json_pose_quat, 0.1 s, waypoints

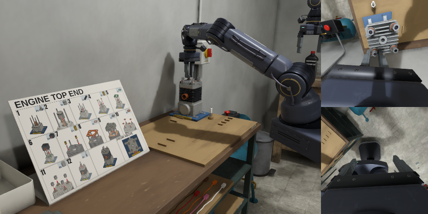R 340 -125 1209, 0 0 -100, 0 -100 0, 110. L 593 398 1073, 0 0 -100, -37 93 0, 22. Base. Camera -725 959 1298, 92 -28 -27, -29 -96 0
{"right": {"position": [0.340, -0.125, 1.209], "rotation": [0.000, 1.000, 0.000, -0.001], "gripper": 0.110}, "left": {"position": [0.593, 0.398, 1.073], "rotation": [0.002, -0.188, 0.982, 0.001], "gripper": 0.022}, "base": [0.000, 0.000, 0.000]}

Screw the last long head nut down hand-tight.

{"right": {"position": [0.340, -0.125, 1.210]}, "left": {"rotation": [0.000, -0.485, 0.875, 0.001]}, "base": [0.000, 0.000, -0.001]}
